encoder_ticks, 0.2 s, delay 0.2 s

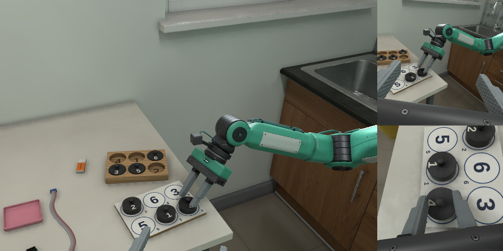R joints 34 32 -29 96 60 -73 157, 676 -183 844, 40 53 -75, 80 -60 0, 36. L joints 39 31 -15 95 -66 78 -57, 611 153 1065, 1 -99 -13, -100 0 -6, 110. Torso joints 599. Camera 526 523 1521, 19 -83 -53, -97 -24 3
2436,2413,1723,3143,2736,1223,3832,36,2489,2399,1873,3130,1299,2938,1402,110,599

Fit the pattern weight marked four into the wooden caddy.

2437,2414,1723,3141,2741,1221,3825,0,2490,2399,1873,3130,1299,2938,1402,110,599
